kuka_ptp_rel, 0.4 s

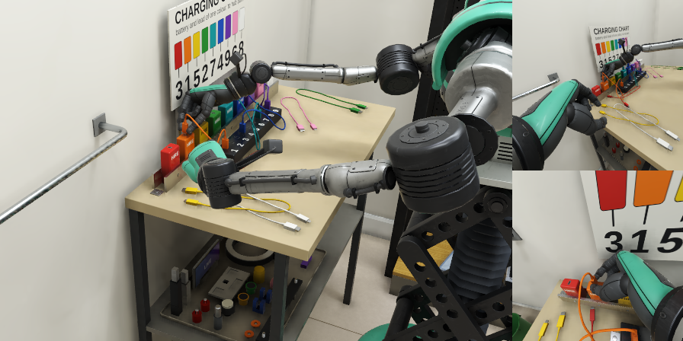R joints 48 5 -38 56 43 -34 41, 676 52 108, 12 72 -69, 99 -10 6, 1, tips 14 35 124, 16 58 126, 7 45 63, -10 43 55, -22 42 50. L joints 32 84 -52 97 164 -40 -70, 454 297 163, 6 -62 -78, -78 45 -42, 14, tips 15 -26 124, 15 -67 126, 6 -44 74, -10 -40 66, -21 -39 60. Torso joints 309. Base. Camera 17 1188 744, 33 -80 -50, -91 -40 4

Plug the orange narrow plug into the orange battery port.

R: PTP_REL {A1 -0.66, A2 0.38, A3 0.04, A4 1.11, A5 -0.51, A6 -0.21, A7 0.53}
R: GRIP(0.4)
L: GRIP(14.3)
